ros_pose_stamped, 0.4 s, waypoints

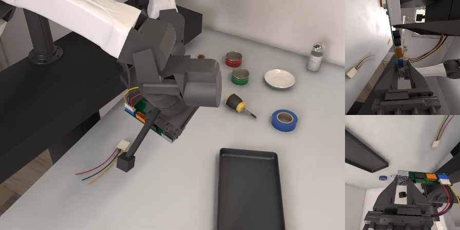R 418 -69 145, -12 58 -81, -99 2 16, 25. L 322 -65 157, -3 -99 -12, 15 -13 98, 28. Camera 754 -518 700, -44 59 -67, 80 60 0
right_pose: {position: {x: 0.4180, y: -0.0694, z: 0.1451}, orientation: {x: -0.649, y: 0.694, z: 0.267, w: 0.160}}
right_gripper: {position: 0.0251}
left_pose: {position: {x: 0.3225, y: -0.0649, z: 0.1570}, orientation: {x: 0.748, y: 0.046, z: -0.061, w: 0.659}}
left_gripper: {position: 0.0278}

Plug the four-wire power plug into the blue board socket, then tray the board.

right_pose: {position: {x: 0.4180, y: -0.0693, z: 0.1449}, orientation: {x: -0.649, y: 0.694, z: 0.267, w: 0.160}}
right_gripper: {position: 0.0151}
left_pose: {position: {x: 0.3219, y: -0.0644, z: 0.1534}, orientation: {x: 0.751, y: 0.052, z: -0.066, w: 0.655}}
left_gripper: {position: 0.0458}
